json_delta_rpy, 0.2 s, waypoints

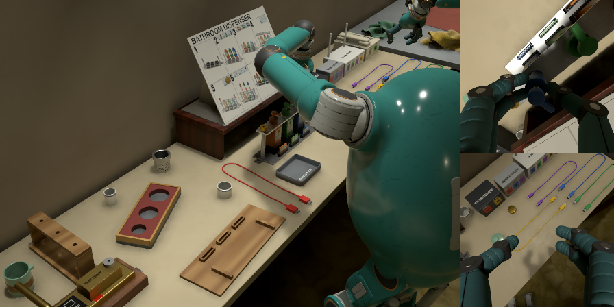R 559 -374 303, 55 -14 -82, -23 -97 0, 50, tips 0 -34 146, 12 33 147, -12 33 147. L 575 23 150, -1 2 -100, 28 96 1, 21, tips 0 20 145, 12 -19 146, -12 -18 146. Base. Camera -830 900 969, 77 -34 -54, -40 -92 0

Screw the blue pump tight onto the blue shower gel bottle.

{"right": {"position": {"x": -0.1, "y": 0.2, "z": -0.2}, "thumb": {"thumb_x": 0.0, "thumb_y": -0.1, "thumb_z": 0.0}, "index": {"index_x": 0.0, "index_y": 0.1, "index_z": -0.1}, "middle": {"middle_x": 0.0, "middle_y": 0.3, "middle_z": -0.1}}, "left": {"position": {"x": -0.5, "y": 1.3, "z": -2.7}, "grip": 0.05, "thumb": {"thumb_x": 0.0, "thumb_y": -10.2, "thumb_z": -3.6}, "index": {"index_x": 0.0, "index_y": 7.8, "index_z": -2.6}, "middle": {"middle_x": 0.0, "middle_y": 7.7, "middle_z": -2.5}}, "base": {"forward": 0.0, "left": 0.1, "turn_left": 0.0}}
